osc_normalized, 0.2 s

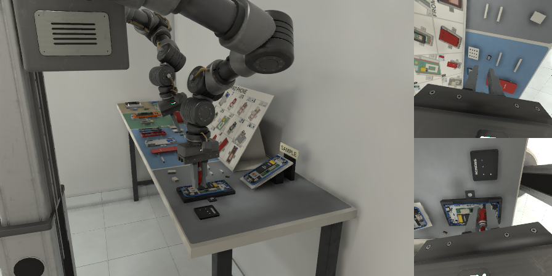R 312 9 53, 1 0 -100, -97 -24 -1, 15. L 338 348 133, 35 5 -94, -94 1 -35, 22. Base. Camera 106 -773 430, 27 92 -29, 96 -28 0

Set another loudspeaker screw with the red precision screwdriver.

[-0.001, -0.114, 0.003, 0.001, 0.011, 0.698, 0.99, 0.000, 0.000, 0.000, 0.000, 0.000, 0.000, 0.60, 0.000, 0.000, 0.000]
